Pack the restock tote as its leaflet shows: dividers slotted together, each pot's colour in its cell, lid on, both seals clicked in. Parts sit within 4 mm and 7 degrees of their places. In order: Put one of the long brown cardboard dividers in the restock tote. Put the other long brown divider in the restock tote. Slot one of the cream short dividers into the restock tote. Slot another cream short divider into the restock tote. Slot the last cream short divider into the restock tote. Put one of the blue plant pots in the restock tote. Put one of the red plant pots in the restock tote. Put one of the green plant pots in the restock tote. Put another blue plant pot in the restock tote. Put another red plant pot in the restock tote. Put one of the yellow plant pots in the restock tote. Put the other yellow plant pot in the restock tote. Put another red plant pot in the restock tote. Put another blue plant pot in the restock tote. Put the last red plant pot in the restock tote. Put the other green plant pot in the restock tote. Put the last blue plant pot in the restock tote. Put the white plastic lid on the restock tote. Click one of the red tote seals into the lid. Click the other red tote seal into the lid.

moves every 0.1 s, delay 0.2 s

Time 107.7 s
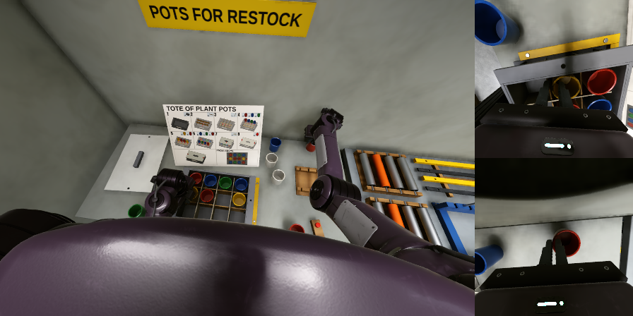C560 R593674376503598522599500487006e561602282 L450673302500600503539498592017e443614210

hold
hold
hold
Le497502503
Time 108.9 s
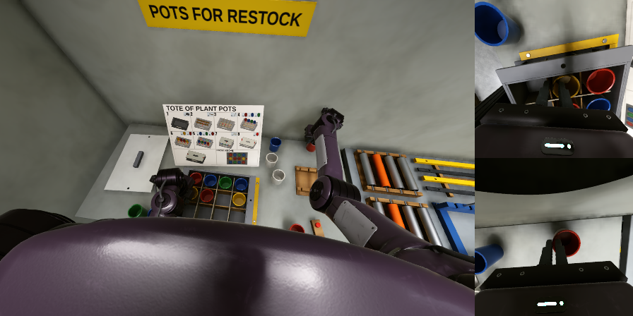C560 R593672375503598521599500487006e561602281 L449671302500600503539498592017e439614210

R479462483500497500500 L466472489498485500500
R469467477500493500500 L455487486498478500500
R462477473500486500500 L451502485499476500500
R459485471500478500500 L451512485499477500500
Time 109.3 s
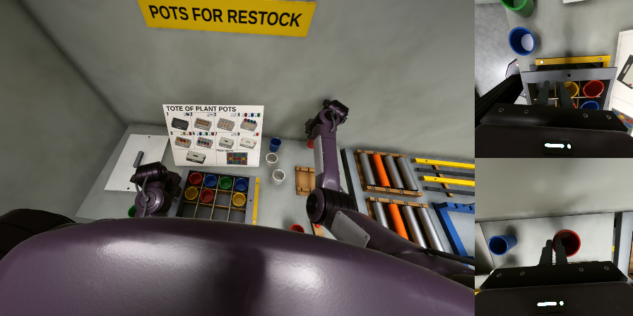C560 R586658370502598522599500490006e559607276 L438660299500600501523499597017e437613209

R458491469499475500500 L460514488500481500500
R458495468499477500500 L473511491500487500500e511504508
R458498468500480500500 L484506495500493501500
R457499468500481500500 L493502497500497501500
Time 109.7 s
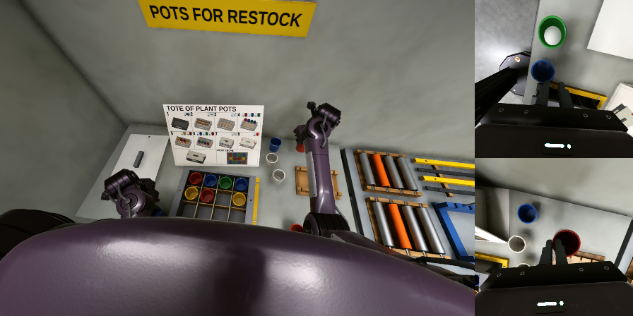C560 R568652358496598521598500521006e557615263 L420664293501600500491500600017e451614210

R457499468500481500500
R458500468500482500500e496506477
R458500468500482500500
R458500468499482500500
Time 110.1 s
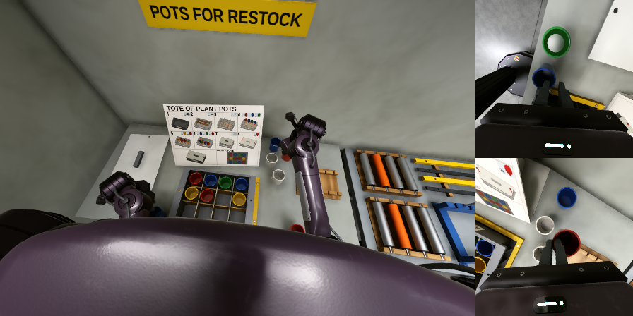C560 R549652345490598520588500548006e554620249 L417665293500600500487500599017e452614211

R458500468499483500500
R458499468500482501500 L500500499
R458499468500482501500
R458499468500482500500
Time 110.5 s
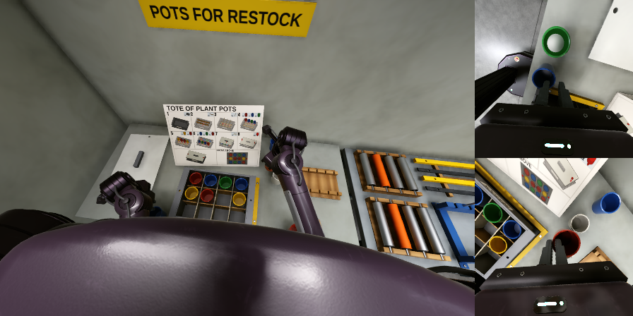C560 R530652331485598516572500570006e554622239 L417665293500600500487500599017e451614211

R459500468500483500500
R459500468500483501500
R459499467500482500500
R459499467500482500500
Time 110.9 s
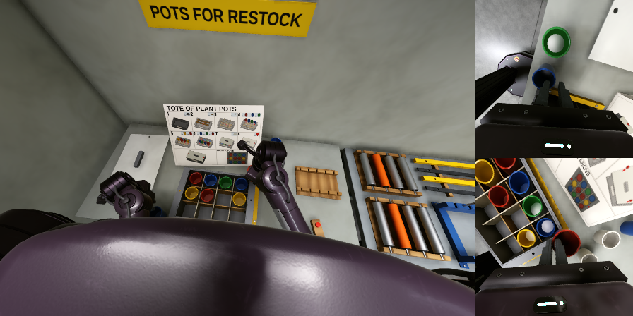C560 R512652317481598511551500586006e553622232 L417665293500600500487500599017e452614211

R460499468500483501500
R461499470500483501500
R468499475500486500500
R479500482500491500500
